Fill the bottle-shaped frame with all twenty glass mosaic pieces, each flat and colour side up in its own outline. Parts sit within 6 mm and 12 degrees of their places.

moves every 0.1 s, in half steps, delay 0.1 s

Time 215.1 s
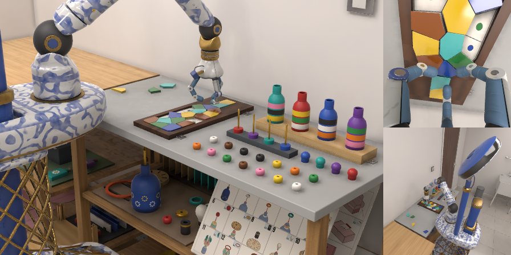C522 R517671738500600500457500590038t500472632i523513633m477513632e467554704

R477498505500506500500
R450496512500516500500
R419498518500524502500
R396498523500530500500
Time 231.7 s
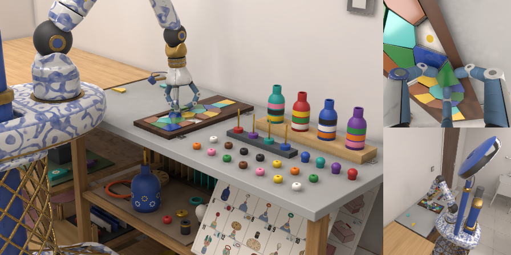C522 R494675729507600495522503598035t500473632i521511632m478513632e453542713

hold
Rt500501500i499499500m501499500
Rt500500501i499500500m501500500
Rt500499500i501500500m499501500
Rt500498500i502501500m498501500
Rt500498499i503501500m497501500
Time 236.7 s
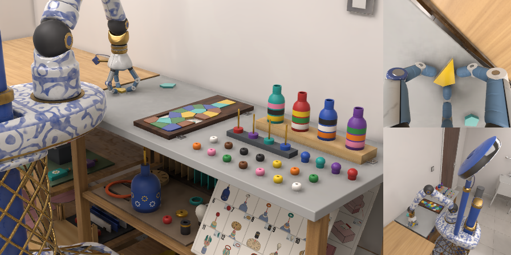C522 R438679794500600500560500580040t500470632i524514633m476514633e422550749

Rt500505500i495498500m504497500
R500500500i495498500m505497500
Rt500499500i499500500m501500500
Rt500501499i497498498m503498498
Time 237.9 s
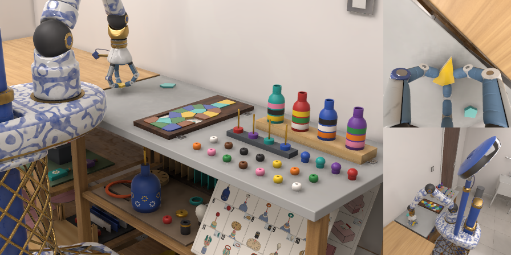C522 R438673793501600500562500578028t500475633i518510633m482511632e421547747

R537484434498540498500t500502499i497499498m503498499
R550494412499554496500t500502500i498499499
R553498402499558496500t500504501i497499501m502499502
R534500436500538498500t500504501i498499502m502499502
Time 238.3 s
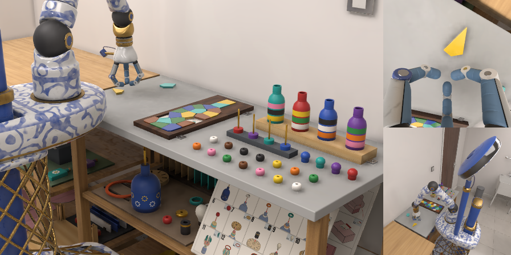C522 R446670778504600498584498555020t500479632i514508631m486508631e420541740

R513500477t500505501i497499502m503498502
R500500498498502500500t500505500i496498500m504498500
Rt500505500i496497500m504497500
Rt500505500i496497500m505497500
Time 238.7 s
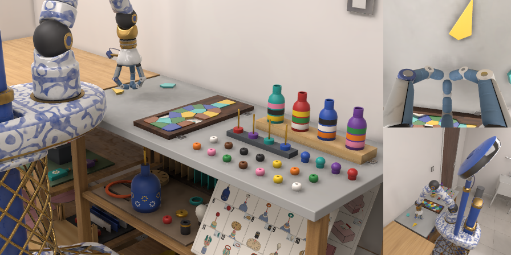C522 R449669772504600497589498545011t500485632i511506633m489507633e421539737

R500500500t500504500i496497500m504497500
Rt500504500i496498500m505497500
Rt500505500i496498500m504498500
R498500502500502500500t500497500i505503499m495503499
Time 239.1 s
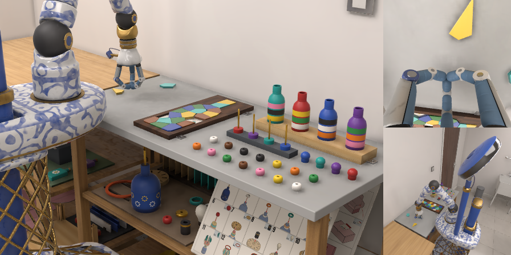C522 R449670772504600497589498545001t500490633i507504633m493503634e421539737

R495500507502506500500t500490500i510506499m490506499
R488504519502516502500t500485500i514509499m486509499
R471508539504534502500t500484500i515509500m485509500
R456512557504550502500
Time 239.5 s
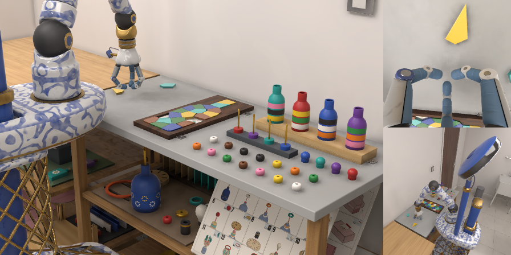C522 R447670775503600498593498536024t500479633i517510632m483510633e420539738

R451514564503556504500
R456512557503550504500
R471508539502534502500
R483504520502518500500
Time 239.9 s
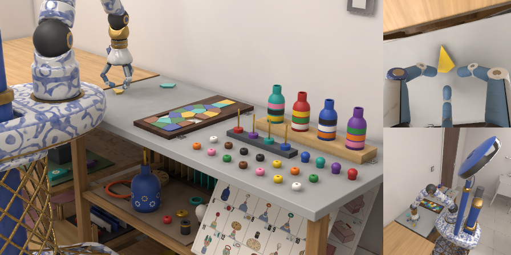C522 R438673788500600499600500500042t500471633i525515632m475515633e414544746

hold
hold
R500498500500500500500
hold
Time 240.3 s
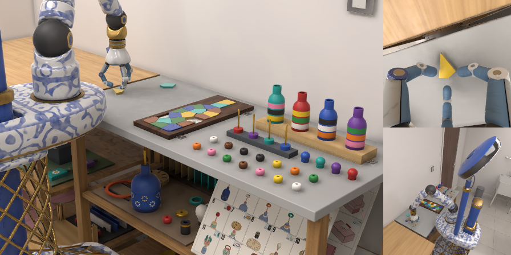C522 R437673789500600500600500495042t500471633i525515632m475515633e412545747

R500502500
R502508500
R502516500500502500500
R500522500
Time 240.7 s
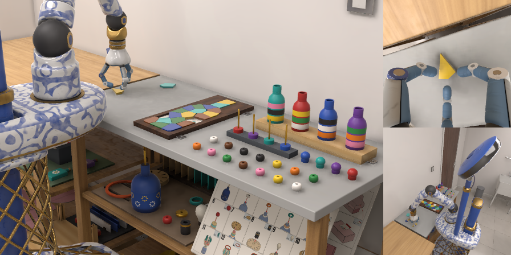C522 R437674790500600500600500495042t500471633i525515632m475515633e412546747

R500524498
R500520500
R500512500
hold
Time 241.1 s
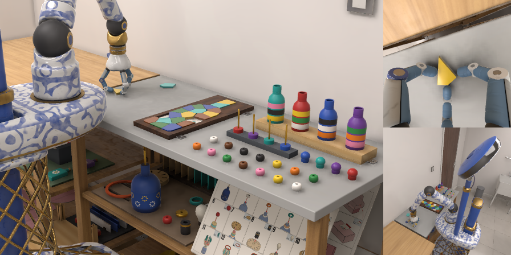C522 R437679790500600500600500494042t500471633i525515632m475515633e413549750

hold
R500500500t500503500i499500500m501499500
Rt500507500i496498500m504497500
Rt500506500
R500500500t500504500i496497500m504498500
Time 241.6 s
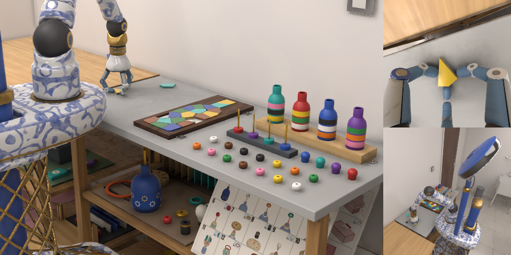C522 R437679790500600500600500494037t500475633i523514632m477513633e413549750

Rt500503500i496497500m505498500
Rt500498500i500499500m501500500
Rt500500498i497499498m503498498
hold
R500494500t500502499i496498498m504498498
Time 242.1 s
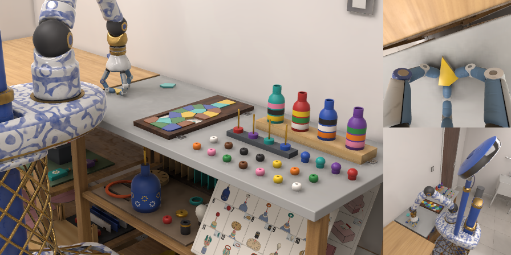C522 R437679790500600500600500494033t500476633i522512633m479512633e413549750

R500486500
R500482500
R500480500
R500486500
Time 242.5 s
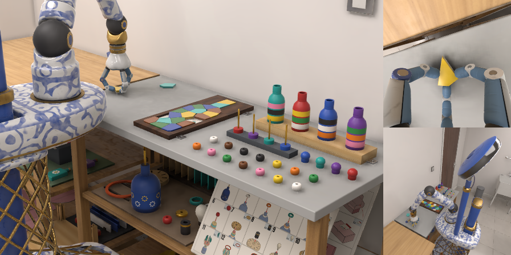C522 R437677790500600500600500494032t500476632i521512632m479511632e413548749

hold
hold
R505492491498504500500
R513482477498510500500
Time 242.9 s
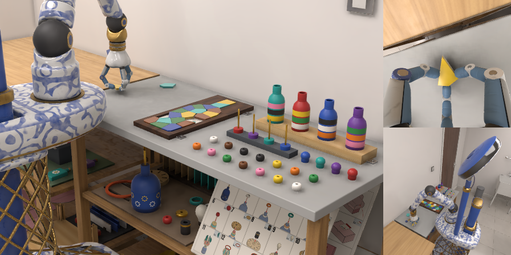C522 R437676790500600500600500494032t500476632i521512632m479511632e412547748

R531474448498522498500
R546470421496534498500
R557478400496542498500
R562492391496546498500
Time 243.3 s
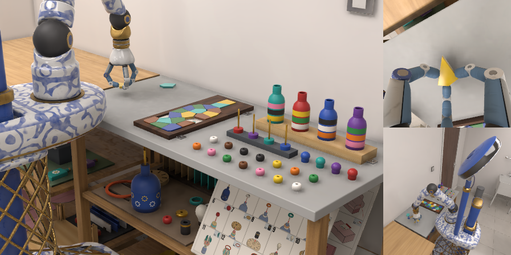C522 R443671779501600498598499478032t500476632i521512632m479511632e413541743

R567498388496550498500
R567500388497550496500
R567504386497548496500
R567506388497548496500
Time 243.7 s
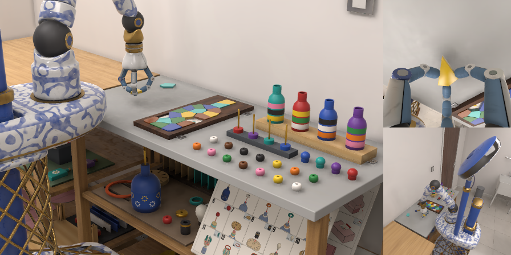C522 R456670755502600496584496446032t500476632i521512632m479511632e420537735

R567508388497550496500
R565510387497548496500m504500499
R562510395497544494500
R552510410497540494500t500502499
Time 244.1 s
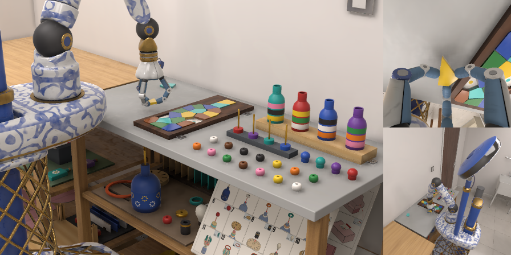C522 R471671731503600494559493419032t500476632i521512632m479511632e431537729

R536506438499528496500m504499498
R520504466498514498500i497499499m503499498
R508502487
Rm503499499
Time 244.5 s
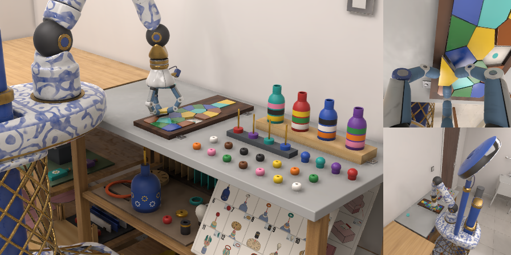C522 R479673716504600492540491409032t500477632i521512632m480512632e438538725

R500500500500500500500
hold
hold
R500502500502502500500
